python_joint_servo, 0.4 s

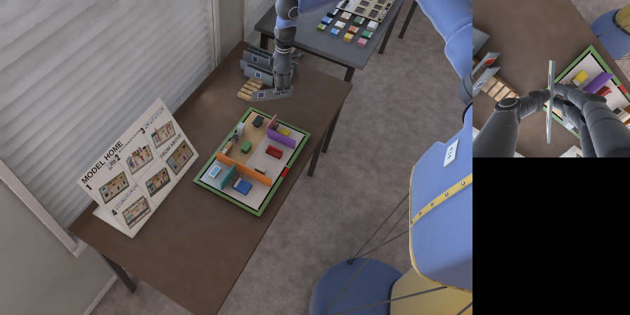R joints 99 71 -112 108 -76 2 10, 640 -529 175, -2 6 -100, -43 90 6, 0, tips 0 -11 176, 15 11 178, -15 11 178. Torso joints 812. Base. Camera 526 591 1285, 14 -55 -82, -97 -26 1
arm.servo_j([1.729, 1.239, -1.948, 1.878, -1.320, 0.034, 0.182])
arm.gripper.move(0.000)
arm.move_thumb(0.000, -0.011, 0.176)
arm.move_index(0.015, 0.011, 0.178)
arm.move_middle(-0.015, 0.011, 0.178)
torso.move(0.812)
base.move(0.000, 0.000, 0.000)

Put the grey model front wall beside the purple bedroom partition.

arm.servo_j([1.714, 1.228, -1.943, 2.110, -1.342, -0.003, -0.055])
arm.move_thumb(0.000, 0.015, 0.162)
arm.move_index(0.015, -0.010, 0.167)
arm.move_middle(-0.015, -0.010, 0.167)
